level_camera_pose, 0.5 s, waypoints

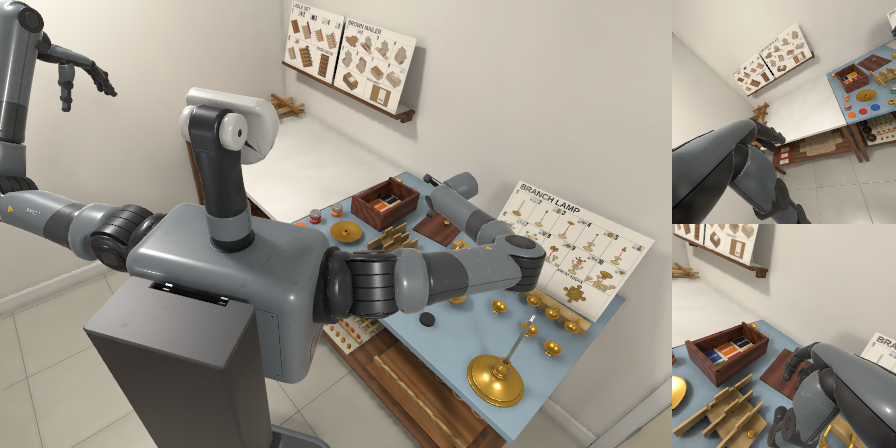R 347 732 982, -30 94 17, 51 1 86, 20, tips 17 21 108, 26 71 109, 6 44 75, -13 40 66. L -587 380 913, 0 100 0, -44 1 -90, 96, tips 17 13 122, 29 -106 123, 6 -107 125, -18 -107 121. Base. Camera 966, 3 63 77, 100 -5 0
R587683495470594517551501586020t500500500i500500500m500500500r500500500 L353595478500600500456501410096t500500500i500500500m500500500r500500500 B500500500

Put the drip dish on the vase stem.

R587683495470594517551501586018t499500500 L353595479501600501457501410096 B500500645
